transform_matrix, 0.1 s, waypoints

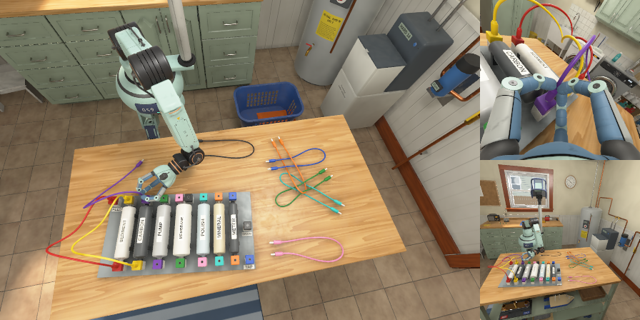R 573 -24 101, 52 -85 -11, -85 -52 -6, 3, tips 0 -14 134, 1 3 132, -8 8 131. Base. Camera 884 261 937, -42 12 -90, 18 98 4
matrix: 0.006 -0.853 0.521 0.573 -0.120 -0.518 -0.847 -0.024 0.993 -0.058 -0.106 0.101; gripper: 0.003; thumb: 0.000 -0.014 0.134; index: 0.001 0.003 0.132; middle: -0.008 0.008 0.131
base: 0.000 0.000 0.000

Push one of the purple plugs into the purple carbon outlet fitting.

matrix: 0.002 -0.848 0.529 0.572 -0.123 -0.526 -0.842 -0.024 0.992 -0.063 -0.106 0.084; gripper: 0.019; thumb: 0.000 0.009 0.114; index: -0.023 -0.013 0.102; middle: 0.015 -0.008 0.105
